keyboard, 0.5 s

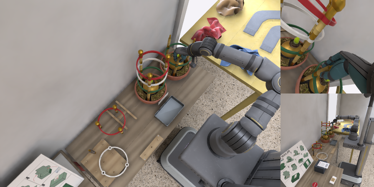R 189 873 558, 0 100 0, -78 0 63, 11, tips 13 27 105, 20 50 106, 5 51 106. Base. Camera 1106, -1 92 39, 100 2 0

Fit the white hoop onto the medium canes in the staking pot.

> r41 s3 z18 thumb 0 -8 -1 index 0 10 -1 middle 0 10 -1
